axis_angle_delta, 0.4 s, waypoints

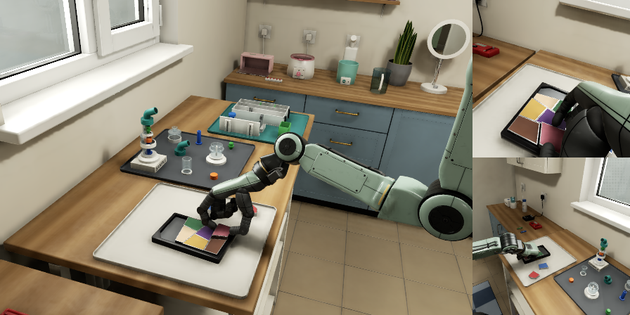R 483 161 849, -13 36 -93, 94 34 0, 19, tips 23 30 129, 23 81 130, 8 54 76, -13 51 68. Camera 12 751 1450, 53 -71 -46, -78 -63 6

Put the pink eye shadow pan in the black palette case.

position: 0.1 0.2 -0.4; rotation: -0.75 -0.60 -0.27 0.1; gripper: 0.3; thumb: 0.0 0.6 -0.3; index: 0.1 -0.8 -0.3; middle: 0.0 0.0 0.0; ring: 0.0 -0.1 0.1
